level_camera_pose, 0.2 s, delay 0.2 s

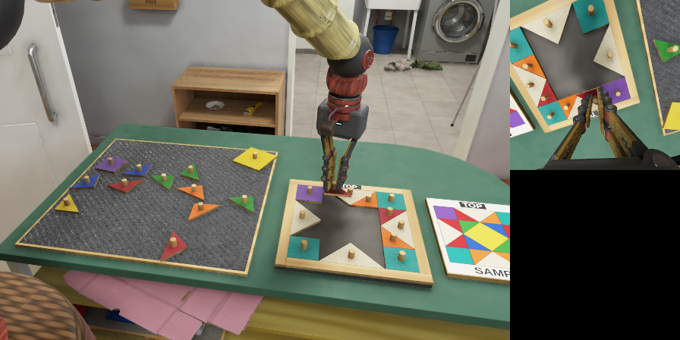R 170 510 735, 0 100 0, -89 0 46, 10. Camera 1430, -1 55 84, 100 1 0
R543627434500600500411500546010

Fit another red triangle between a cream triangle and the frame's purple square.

R542631434500600500411500545008
